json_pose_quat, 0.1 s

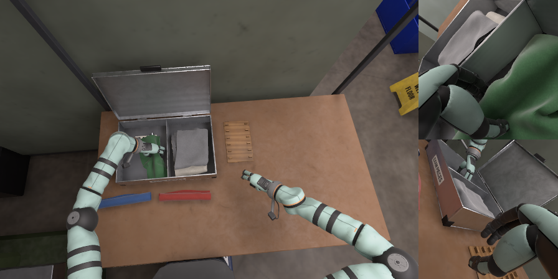R 456 -240 962, 24 24 -94, 67 66 34, 28, tips 13 19 104, 18 60 105, 3 59 105. L 621 135 871, 0 0 -100, -11 99 0, 37, tips 13 -15 104, 17 -64 105, 3 -64 105. Base. Camera 298 -72 1891, 34 -3 -94, -9 -100 0
{"right": {"position": [0.456, -0.240, 0.962], "rotation": [0.067, 0.381, 0.908, 0.160], "gripper": 0.028, "thumb": [0.013, 0.019, 0.104], "index": [0.018, 0.060, 0.105], "middle": [0.003, 0.059, 0.105]}, "left": {"position": [0.621, 0.135, 0.871], "rotation": [0.001, -0.055, 0.998, 0.000], "gripper": 0.037, "thumb": [0.013, -0.015, 0.104], "index": [0.017, -0.064, 0.105], "middle": [0.003, -0.064, 0.105]}, "base": [0.000, 0.000, 0.000]}

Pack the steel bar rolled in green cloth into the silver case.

{"right": {"thumb": [0.012, 0.018, 0.104]}, "left": {"thumb": [0.013, -0.015, 0.105], "index": [0.017, -0.064, 0.106]}}
